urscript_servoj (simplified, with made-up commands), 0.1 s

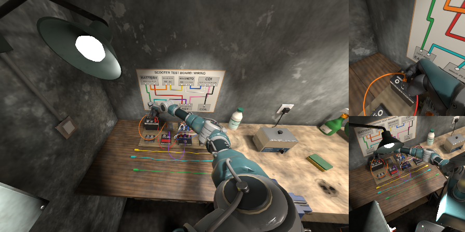R joints 49 43 -44 57 65 -39 31, 728 -331 135, 21 43 -88, 93 -38 4, 0, tips 18 36 123, 17 56 125, 7 45 62, -10 43 56, -22 42 51. Torso joints 839. Base. Camera 117 -57 718, 58 -47 -66, -63 -77 0
servoj([0.8537, 0.7424, -0.7654, 0.9869, 1.1279, -0.6797, 0.5362])
rq_move(255)
set_thumb([0.018, 0.036, 0.123])
set_index([0.017, 0.056, 0.125])
set_middle([0.007, 0.045, 0.062])
set_ring([-0.010, 0.043, 0.056])
set_little([-0.022, 0.042, 0.051])
set_torso([0.839])
set_base([0.000, 0.000, 0.0000])

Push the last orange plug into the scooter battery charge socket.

servoj([0.8562, 0.7529, -0.7664, 1.0093, 1.1150, -0.7007, 0.5574])
set_thumb([0.020, 0.065, 0.110])
set_index([0.022, 0.029, 0.110])
set_ring([-0.010, 0.043, 0.055])
set_little([-0.021, 0.041, 0.051])
